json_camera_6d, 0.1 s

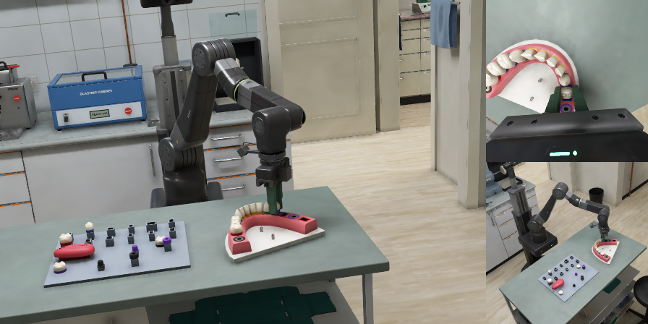R 85 116 1696, 8 95 30, 46 -30 83, 22. Base. Camera 1567, -8 -95 -30
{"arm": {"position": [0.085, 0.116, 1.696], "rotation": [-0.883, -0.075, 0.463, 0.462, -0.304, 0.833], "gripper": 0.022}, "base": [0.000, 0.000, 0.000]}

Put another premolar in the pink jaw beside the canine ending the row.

{"arm": {"position": [0.085, 0.121, 1.697], "rotation": [-0.883, -0.075, 0.463, 0.462, -0.303, 0.833], "gripper": 0.000}, "base": [0.000, 0.000, 0.000]}
